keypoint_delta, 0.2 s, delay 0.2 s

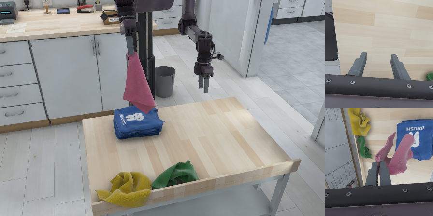R -118 494 1113, 12 91 -40, -27 42 87, 4. L 211 744 1264, 5 99 -15, 29 -16 -94, 50. Base. Camera 1713, 1 56 83, 100 -2 0

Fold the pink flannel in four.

R500500500499502504502498496 L500500500500500500500500500 B500604501
